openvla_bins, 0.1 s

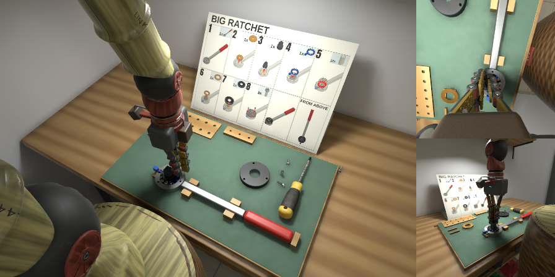R -74 74 725, 6 66 75, -36 71 -60, 6. Camera 654, -6 -66 -75

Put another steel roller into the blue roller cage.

128 129 129 128 128 128 8
